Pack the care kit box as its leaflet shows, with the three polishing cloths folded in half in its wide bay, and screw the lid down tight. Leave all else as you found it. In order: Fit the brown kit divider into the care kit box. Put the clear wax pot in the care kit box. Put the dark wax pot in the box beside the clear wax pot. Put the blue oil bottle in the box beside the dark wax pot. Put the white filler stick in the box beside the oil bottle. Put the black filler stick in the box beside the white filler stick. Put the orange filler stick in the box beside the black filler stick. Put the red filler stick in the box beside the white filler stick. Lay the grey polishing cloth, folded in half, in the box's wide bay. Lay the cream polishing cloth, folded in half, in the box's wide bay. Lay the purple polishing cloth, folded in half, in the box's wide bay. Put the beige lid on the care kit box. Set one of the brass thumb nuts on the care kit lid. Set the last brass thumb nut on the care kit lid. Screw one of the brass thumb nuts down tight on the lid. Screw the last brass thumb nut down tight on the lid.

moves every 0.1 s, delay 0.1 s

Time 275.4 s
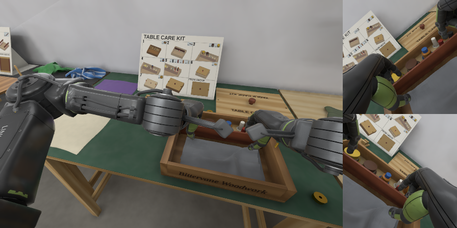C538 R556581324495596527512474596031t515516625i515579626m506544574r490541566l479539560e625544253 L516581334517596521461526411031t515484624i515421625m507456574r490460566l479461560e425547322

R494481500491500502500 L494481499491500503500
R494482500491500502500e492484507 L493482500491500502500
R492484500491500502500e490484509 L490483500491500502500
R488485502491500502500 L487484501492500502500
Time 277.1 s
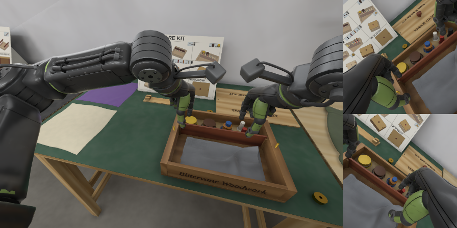C538 R548567322489599501512500599034t515514624i515580626m506544574r490541566l479539560e618532261 L509571331509599493461497408023t515480624i515427625m507457574r490460566l479461560e421541320

R503492488 L510515486497500500500i500504499
R503493488 L508516488497500501500t501490498i501510498m500500497r500500498l500500498
R503493488 L507519489t500499500i499500500m499500500r499500500l500501500
R502493488 L505520491499500500500l500500501
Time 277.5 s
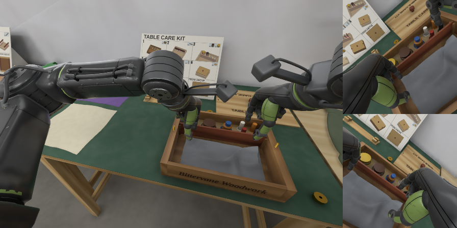C538 R550565317489599501512500599034t515514624i515580626m506544574r490541566l479539560e619532257 L513578326508599489461493408015t515475624i516433625m507457574r490460566l479461559e425543321

R502493488 L503521493i499495501r500500501l500500501
R503493488500501499500 L502522495
R503493488 L501523497i500499500
R502493489 L499520498
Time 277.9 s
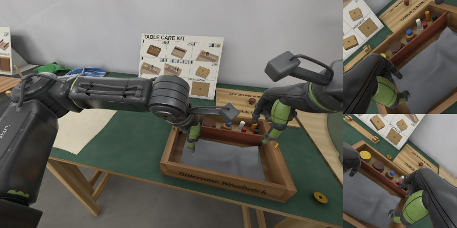C538 R551562312490599501513500599034t515514624i515580626m506544574r490541566l479539560e621531254 L515588323508599488461492408017t515476624i515431625m506457574r490460566l479461560e427548323

R502494490 L499518498
R501496492 L499513498
R500497494 L500508499
R500497497
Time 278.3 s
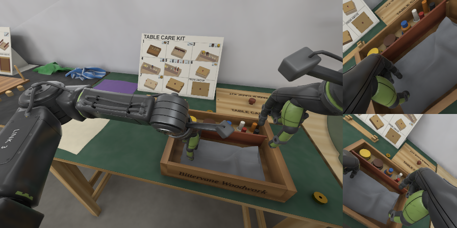C538 R553560308490599501513500599034t515514624i515580626m506544574r490541566l479539560e622530251 L515596322508599488461492408017t515476624i515430625m506457574r490460566l479461560e427553323

L499500499
L499499499
R499499499
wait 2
L500500499
hold
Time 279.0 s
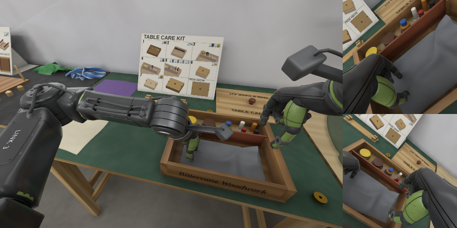C538 R553559308490599501513500599034t515514624i515580626m506544574r490541566l479539560e622530250 L515598322508599488461492408017t515476624i515430625m506457574r490460566l479461560e427553323

L499501499
hold
L499500499
L500500499
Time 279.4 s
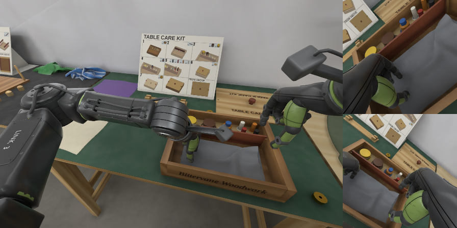C538 R553559308490599501513500599034t515514624i515580626m506544574r490541566l479539560e622530250 L515598322508599488461492408017t515476624i515430625m506457574r490460566l479461560e427554323

L500501499
hold
L499500499
L499500499
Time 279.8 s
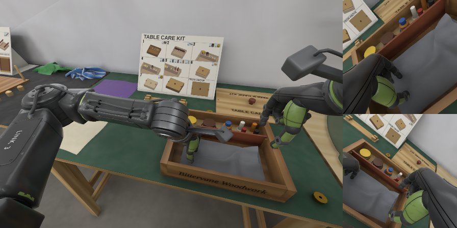C538 R553559308490599501513500599034t515514624i515580626m506544574r490541566l479539560e622530250 L515599322508599488461492408017t515476624i515430625m506457574r490460566l479461560e427554323

L499501499
hold
L499501499
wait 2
L500501500
L500500501
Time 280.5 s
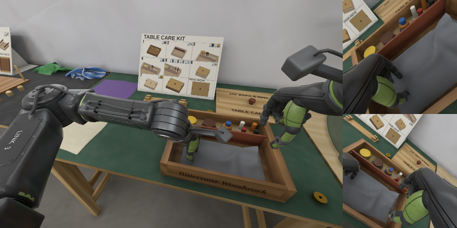C538 R553559308490599501513500599034t515514624i515580626m506544574r490541566l479539560e622530251 L515599322509599488461492408017t515476624i515430625m506457574r490460566l479461560e427554323

L500500502
L500501504i499498501
L501501505
L501500505
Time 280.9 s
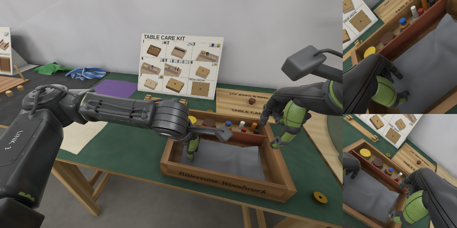C538 R553559308490599501513500599034t515514624i515580626m506544574r490541566l479539560e622530251 L516599323508599488461492408016t515476624i515432625m506457574r490460566l479461560e427555324

L500501505i499496501
L500501505i499496501
L500501504i499495501
L500501502
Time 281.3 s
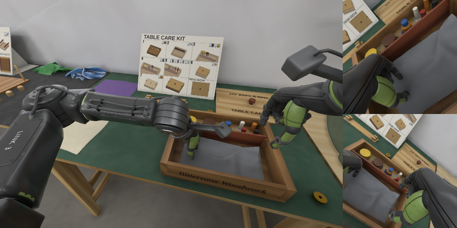C538 R553559308490599501513500599034t515514624i515580626m506544574r490541566l479539560e622530251 L516599326508599488461492408016t515476624i515432625m506457574r490460566l479461560e427555324

Li499495500
hold
hold
L500501500i500495500
hold
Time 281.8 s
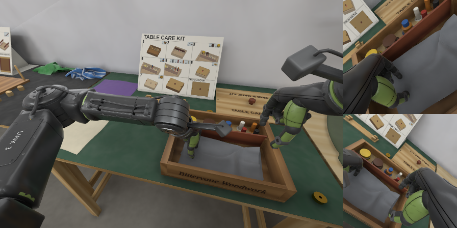C538 R553559308490599501513500599034t515514624i515580626m506544574r490541566l479539560e622530251 L516599326509599488461492408017t515476624i515431625m506457574r490460566l479461560e428555324

L499500500
L499498500i499496501
L500496499i499497501
L500493499i499499501
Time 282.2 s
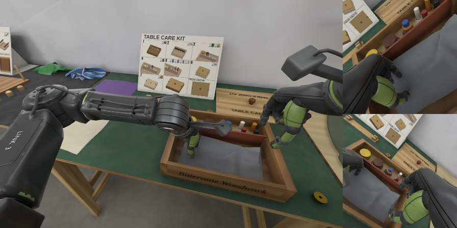C538 R553559308490599501513500599034t515514624i515580626m506544574r490541566l479539560e622530251 L516599327508599488461492408019t515476624i515427626m506457574r490460566l479461560e427555324

L499492499i500503500
L499493500i500504500
L499494500i500504499
hold
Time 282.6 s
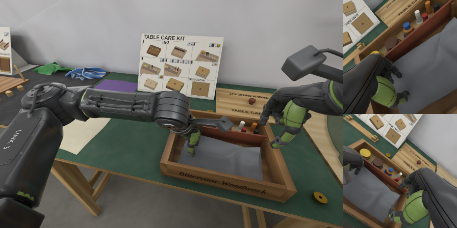C538 R553559308490599501513500599034t515514624i515580626m506544574r490541566l479539560e622530250 L516596327508599488461492408018t515476624i515428626m506457574r490460566l479461560e428553323

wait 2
Lt500507500i500494500
L499499499501500500500t500517500i500484500
L499500498503500500500
L499500498504500499500
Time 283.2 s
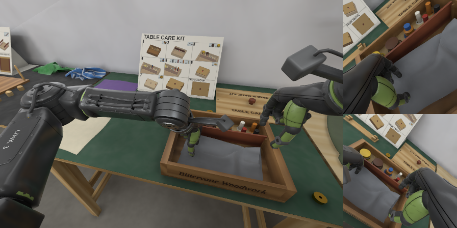C538 R553559308490599501513500599034t515514624i515580626m506544574r490541566l479539560e622530250 L516596327508599488461492408027t515482625i515424625m506457574r490460566l479461560e428553323

L499499498504501499500
L499499498503501500500
L499499498504500500500
L499499498504500500500
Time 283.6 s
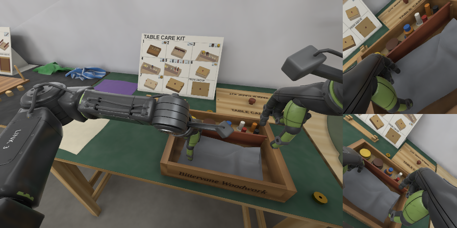C538 R553559308490599501513500599034t515514624i515580626m506544574r490541566l479539560e622530250 L516596326509599494460498408043t515493624i515414625m506457574r490460566l479461560e428553323

L499499498504500499500
L499500498503500499500
L499502498503500500500
L499503499
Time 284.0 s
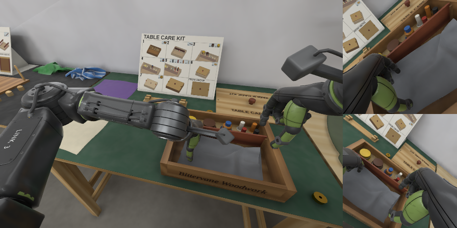C538 R553559308490599501513500599034t515514624i515580626m506544574r490541566l479539560e622530250 L516596326510600499460503408043t515493624i515414625m506457574r490460566l479461560e428553323

L499503499501500500500
L499503499
hold
hold
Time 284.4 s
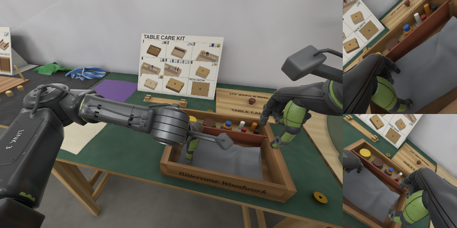C538 R553559308490599501513500599034t515514624i515580626m506544574r490541566l479539560e622530250 L516598326509600501460505408043t515493624i515414625m506457574r490460566l479461560e428554324

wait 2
L499500499
hold
L499501500
L500501500
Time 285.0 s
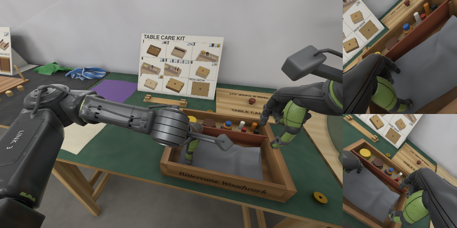C538 R553559308490599501513500599034t515514624i515580626m506544574r490541566l479539560e622530250 L516598326509600501460505408043t515493624i515414625m506457574r490460566l479461560e428554324

L500501499
L499501499
L499501499
hold
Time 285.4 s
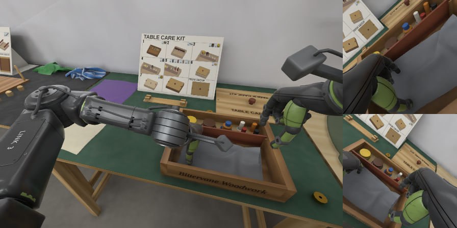C538 R553559308490599501513500599034t515514624i515580626m506544574r490541566l479539560e622530250 L516599326509600501460505408043t515493624i515414625m506457574r490460566l479461560e428555324

L500501499
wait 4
L499501500t500488500i500512500
hold
L500500501t500488500i500512500
L500500502t500490500i500505500
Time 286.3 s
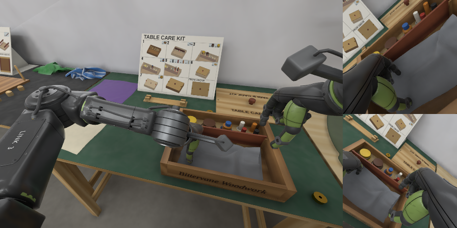C538 R553559308490599501513500599034t515514624i515580626m506544574r490541566l479539560e622530251 L516599326509600501460505408033t515487624i515422625m506457574r490460566l479461560e428555324

L500501503t501500500
L500500503t501496499i501507499m501500498r500500498l500500498
L500500502t501493498i501511498m501500497r500500497l501500497
L501500502t500492499
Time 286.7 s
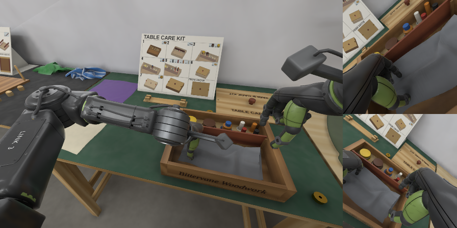C538 R553559308490599501513500599034t515514624i515580626m506544574r490541566l479539560e622530251 L517599327509600501461505408025t515482624i515428625m506457574r490460566l479461559e428555324

L501500502t500494499i500507499m500500497r500500497l501499497
L501500501t499502501i499493501m500500502r500500502l500500502
L499499499r500500502l500500502
Lt499504502m500500502
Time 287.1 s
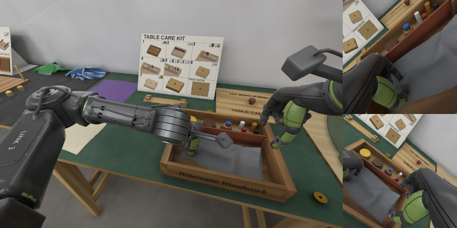C538 R553559308490599501513500599034t515514624i515580626m506544574r490541566l479539560e622530250 L517600328509600501460505408013t515475623i516437624m507457571r490460563l479460556e429555324

Lt500504502m500499502r500500502l500500502
Ll500500501
Lt500504501
Rt500502500i500499499 L499499499t500510500i500494501
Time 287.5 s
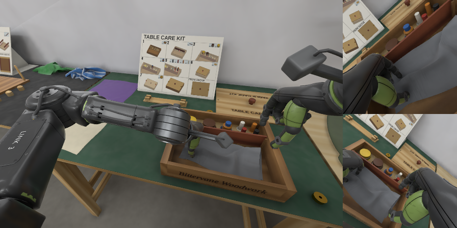C538 R553559308490599501513500599034t515514624i515580626m506544574r490541566l479539560e622530251 L517599328509600501460505408019t515477625i515429625m507457574r490460566l479461559e429555324

R498500501t500508500i500494499m500500499r500500499l500500499 L499496499t500511500
R498502503t500502500i500499500m500499500r500499500l501500500 L499491499499500500500t500510499
R497503504t500508499i500493499m500500499r500500499l500500499 L499484499t500502499
R496504506t500498500i500501500m500500501r500500501l500500501 L499479500t500498499
